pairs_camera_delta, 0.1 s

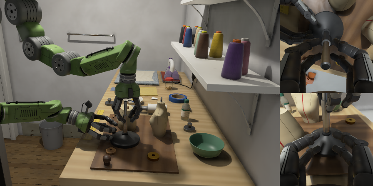R -111 153 929, 94 32 6, -5 33 -94, 25, tips 18 -21 146, 18 21 147, -18 21 147, -18 -21 147. L -51 97 888, -4 94 33, 95 -7 30, 23, tips 19 19 146, 18 -20 146, -18 -15 145, -18 16 144. Base. Camera 1410, 4 -94 -33

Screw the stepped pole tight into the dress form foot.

R: position x=+1 y=+3 z=+0 rotation rx=+0.1 ry=+0.1 rz=+0.2 thumb thumb_x=+0 thumb_y=+0 thumb_z=+0 index index_x=+0 index_y=-1 index_z=-1 middle middle_x=+0 middle_y=+1 middle_z=+0 ring ring_x=+0 ring_y=+0 ring_z=+0 | L: position x=+8 y=-2 z=+5 rotation rx=+1.1 ry=-27.4 rz=-9.5 grip=+1 thumb thumb_x=+0 thumb_y=+1 thumb_z=+0 middle middle_x=+0 middle_y=-4 middle_z=+2 ring ring_x=+0 ring_y=+3 ring_z=+1 | base forward=+0 left=+0 turn_left=+0.0
